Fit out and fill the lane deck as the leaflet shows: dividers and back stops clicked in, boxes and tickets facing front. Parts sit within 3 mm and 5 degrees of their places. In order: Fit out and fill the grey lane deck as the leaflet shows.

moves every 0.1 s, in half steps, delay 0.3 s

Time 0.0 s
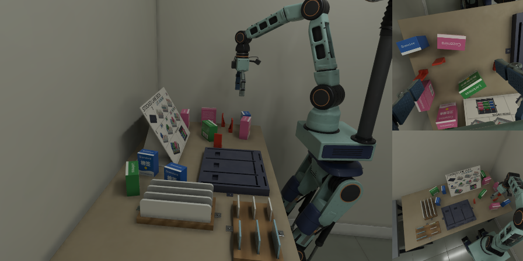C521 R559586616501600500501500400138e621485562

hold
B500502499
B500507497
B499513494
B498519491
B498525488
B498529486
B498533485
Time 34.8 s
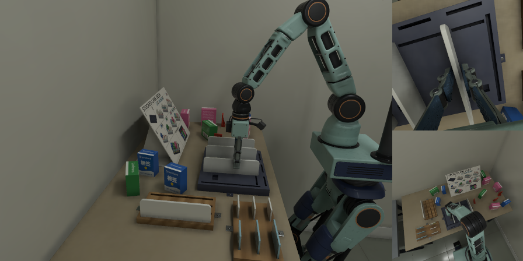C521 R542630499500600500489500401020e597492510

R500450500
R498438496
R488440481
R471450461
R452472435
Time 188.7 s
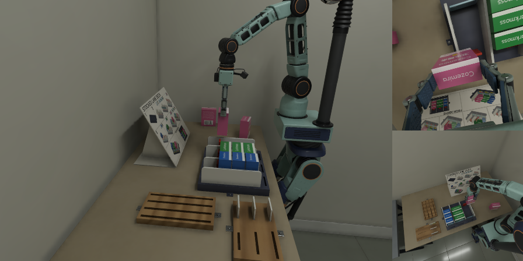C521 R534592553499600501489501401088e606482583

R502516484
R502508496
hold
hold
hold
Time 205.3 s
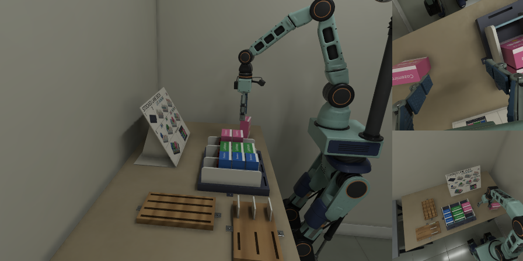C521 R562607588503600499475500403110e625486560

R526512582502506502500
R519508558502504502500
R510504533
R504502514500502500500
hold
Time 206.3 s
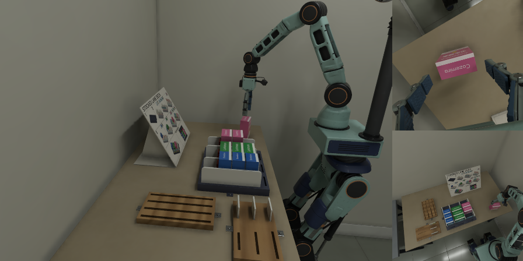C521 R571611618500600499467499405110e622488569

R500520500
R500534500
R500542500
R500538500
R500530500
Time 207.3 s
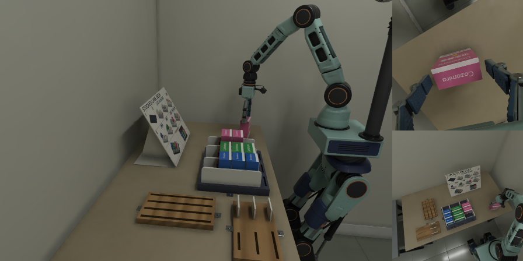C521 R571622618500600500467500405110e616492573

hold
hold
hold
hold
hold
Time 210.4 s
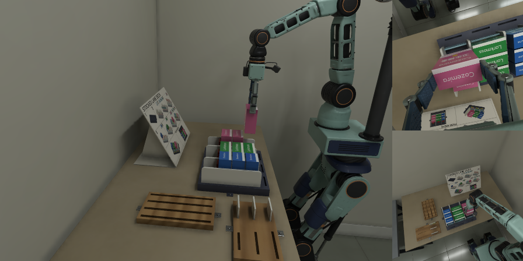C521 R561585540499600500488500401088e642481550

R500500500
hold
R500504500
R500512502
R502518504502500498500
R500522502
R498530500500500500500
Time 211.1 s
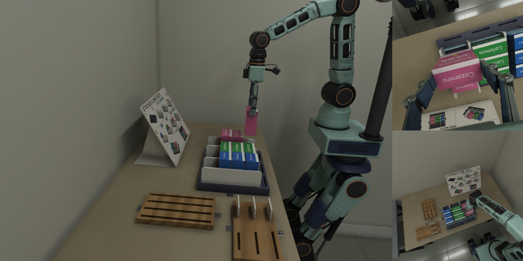C521 R561586540499600500488500401088e641481550

R498542500
R496550500
R496554500
R496554500
R500554500
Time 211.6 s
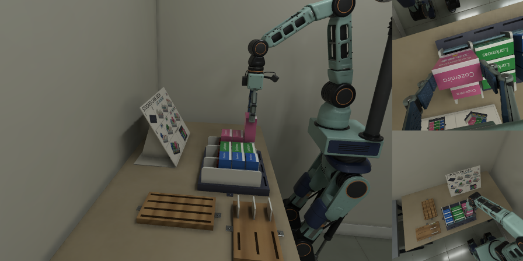C521 R560596540500600500488500401088e636482549

R500554500
R500550500
R500540500
R500526500
R502514500
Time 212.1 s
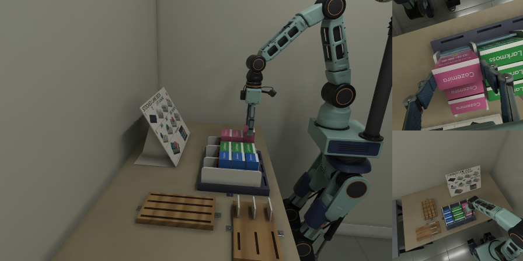C521 R560611540500600500488500401088e627485549

R500506500
R500504500
hold
hold
R500500500
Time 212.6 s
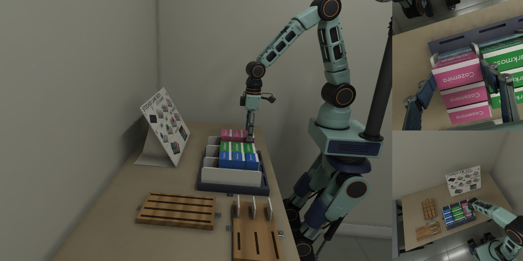C521 R560615540500600500488500401088e624486548

hold
hold
hold
R500500500500500500510
hold
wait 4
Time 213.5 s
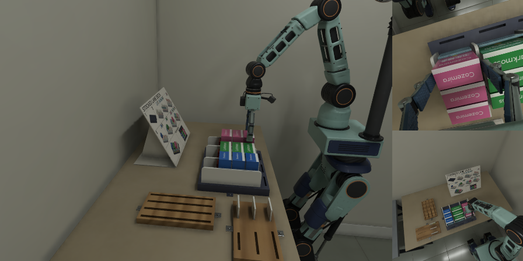C521 R560615540499600500488500401098e624486548

R500488500
R500474500
R499460492500496500500
R497454478500490500487
R494460444500476500500
R490472411500460500471
R487488391500452498500
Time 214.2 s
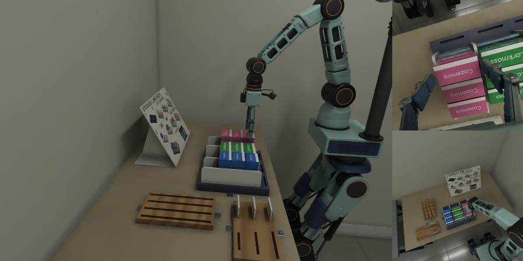C521 R560609539499600500491500400098e629484548

R487502385500450498471
R487510385500448500500
R487514385498448500471
R487514385498450500500
R487514385498450500479
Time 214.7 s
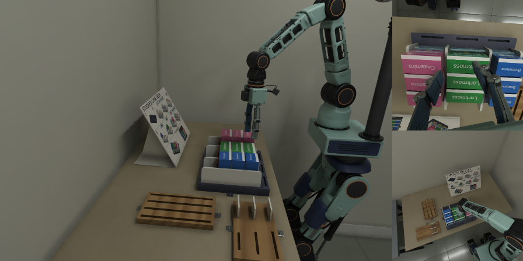C521 R557604513500600501530501405054e623487542

R486516383498448502500
R487516385498448500500
R487516385498448500500
R487518387498450500500
R487522387498450502500
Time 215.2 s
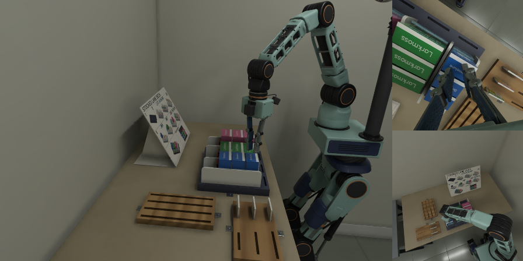C521 R553608482500600501572500430020e609496530

R487526389496450502500
R488536399496454500500
R490542415498462500500
R493544442498474502500
R497538470498488502500
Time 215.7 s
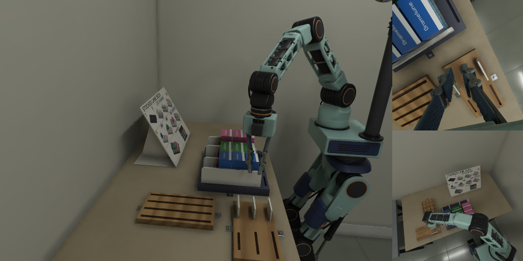C521 R549614451501600500596499471020e597513514

R497524490498496502500
R498512498
hold
hold
hold
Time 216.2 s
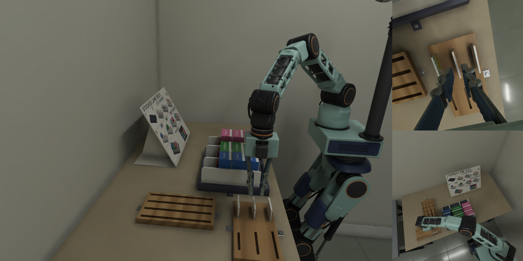C521 R548624440500600500599500488020e594521507

hold
R500512500
R498524500
R498540500500498500500
R498550500
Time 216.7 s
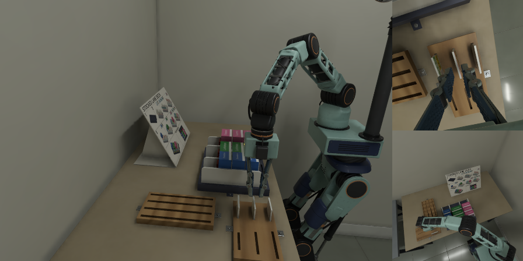C521 R548624440500600500599500488020e594521507

R500548500
R500538498
R500522500
R500510500
hold
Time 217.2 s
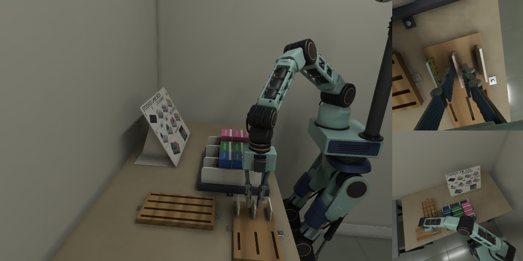C521 R548636440500600500599500489020e591527505

hold
R500500500500500500481
hold
hold
hold
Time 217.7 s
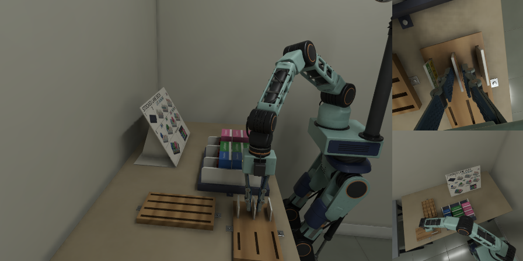C521 R548637440500600500599500489018e591527505

hold
hold
hold
hold
R500486500
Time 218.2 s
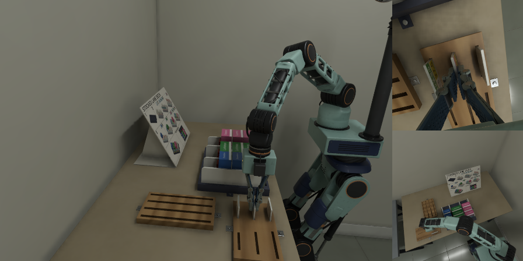C521 R548637440500600500599500489004e591527505

R500468502
R500440504
R503420506
R506402515
R507394529
R512398549
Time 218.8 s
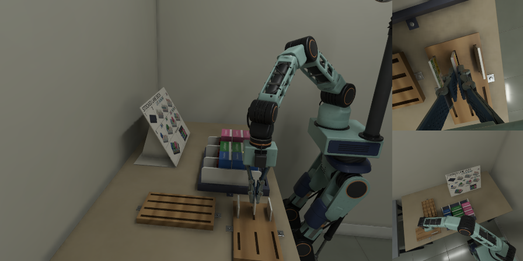C521 R548625441500600499599500488004e594521508

R518410568
R524432586
R528452601
R529476609
R529494613
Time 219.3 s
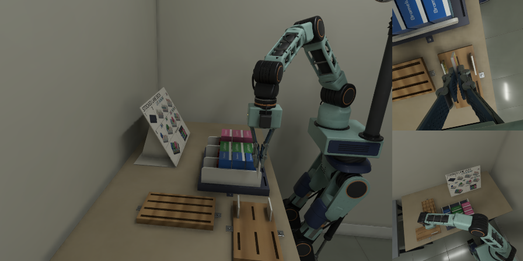C521 R552600456499600499599501488004e603502522

R531502613
R531504615
R529506613
R529506613
R530506615
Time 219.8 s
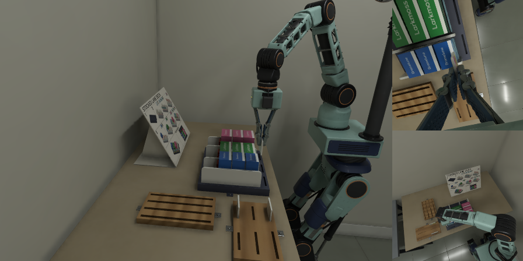C521 R560598486500600499599500488004e619489540

R530508615
R529520613
R529532607
R525552598
R522570586
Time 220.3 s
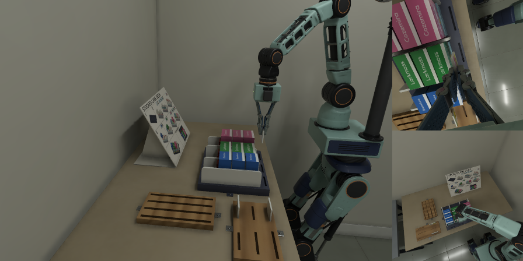C521 R568601517500600499599500488004e635482548

R517584562
R511588539
R506576519
R503556506500500502500
R500532502
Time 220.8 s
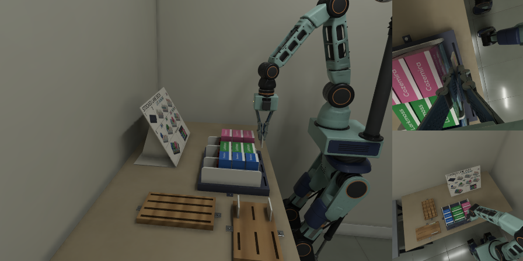C521 R574620537501600499599499489004e629484553

R500514500
hold
hold
hold
R500502500
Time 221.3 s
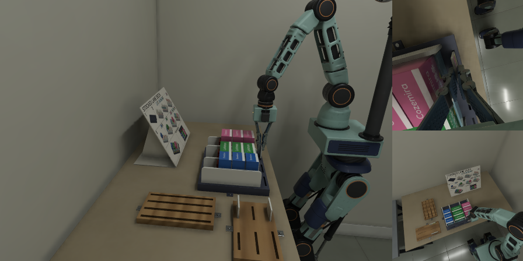C521 R574629538500600499599499489004e622486553

R500506502
R500510502
R500510500
R500510500
R500512500
R500512500
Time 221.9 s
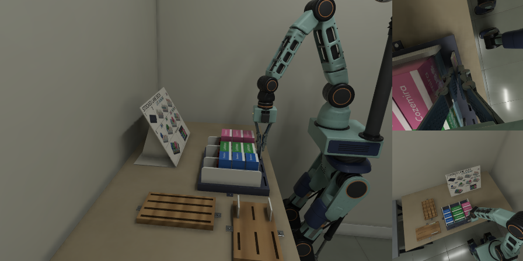C521 R574630538500600499599499489004e620487553

R500512500
R500512500
R500512500
R500510500
R500500500
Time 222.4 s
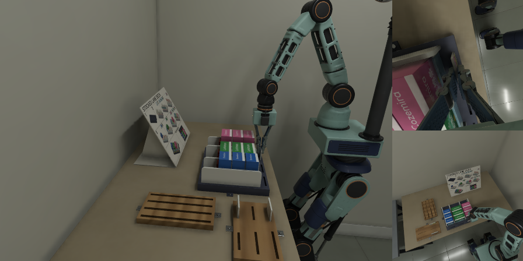C521 R574633538500600499599499489004e617488553

hold
hold
hold
hold
hold
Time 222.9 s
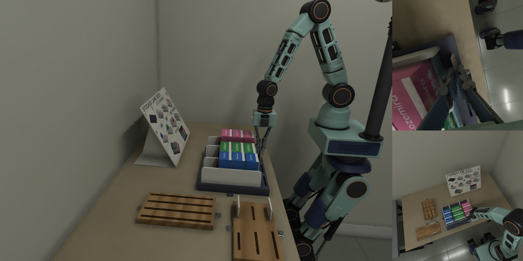C521 R574634538500600499599499489004e617489553

R500500500500500500510
R500500500500500500508
hold
hold
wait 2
R500486500
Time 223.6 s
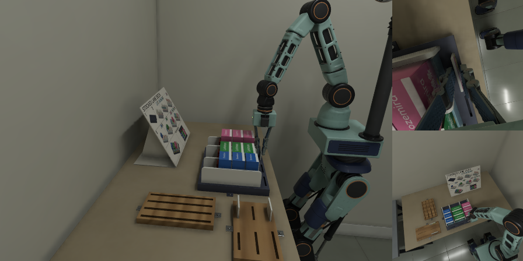C521 R574634538500600499599499489014e617489553

R500468500
R500448500
R500436500
R500426498
R497418492
R489414477
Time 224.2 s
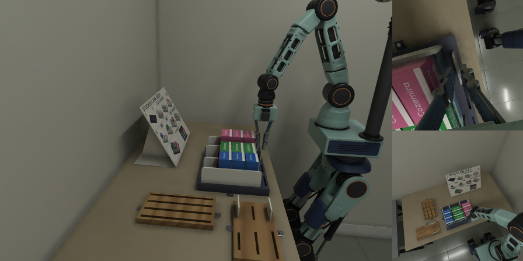C521 R574624538500600499599500489014e627485553

R483420458
R472448429
R463480408500500498503
R458502396
R457512392
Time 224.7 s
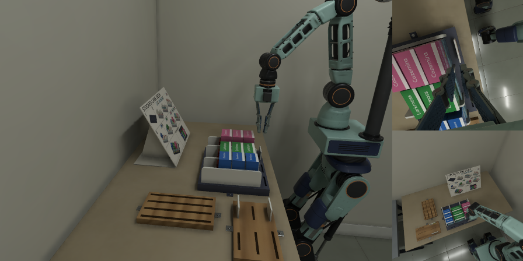C521 R571603529500600499599500488014e639482550

R457516390
R457516390
R457514390
R457514390
R457516392
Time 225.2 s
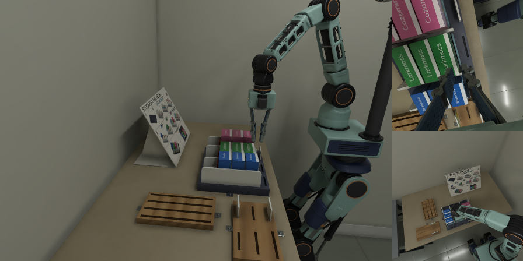C521 R559606500501600500599499488017e618488544

R455516392
R456514394
R458514394
R457516392
R458518394
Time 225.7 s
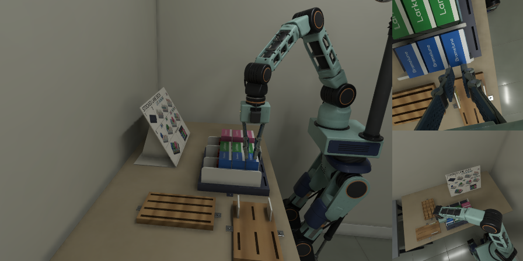C521 R547610471501600500599499488017e601502529

R461530404498502502500
R466542419
R478548450
R490546479
R498530496
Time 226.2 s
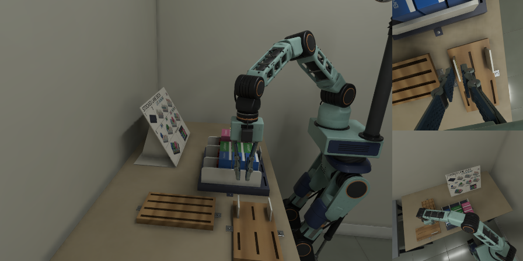C521 R537617444501600500599499487017e591523509

R498514500
hold
hold
hold
R500512500
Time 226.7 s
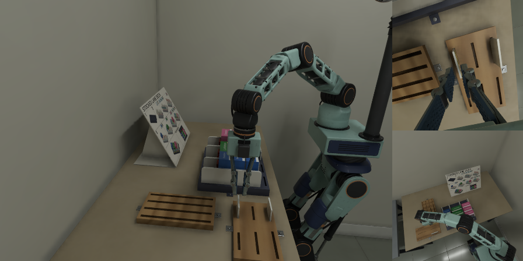C521 R535624441500600500599500488017e589528506

R500526498
R500542498
R500550498500498500500
R500548500
R498536500
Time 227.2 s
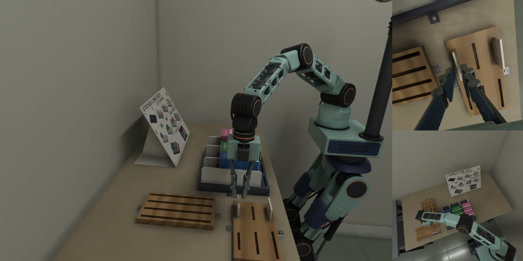C521 R535629441500600499599500488017e588530506

R500522500
R500510500
hold
hold
R500500500500500500483
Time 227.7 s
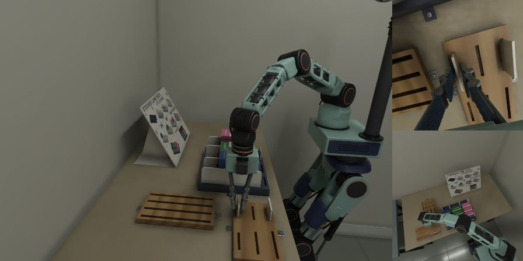C521 R535637441500600500599500489017e587534504

hold
hold
hold
hold
hold
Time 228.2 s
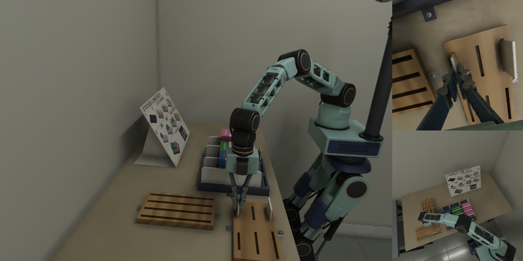C521 R535637441500600500599500489004e587534505

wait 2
R500486500
R500466500
R500438502
R503418506
R508400517
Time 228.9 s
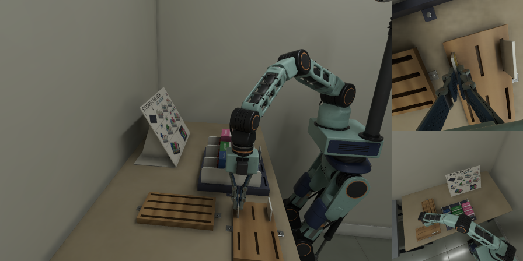C521 R535635441500600499599500489004e588533505

R515392528
R526398547
R534412567
R544434583
R549458595
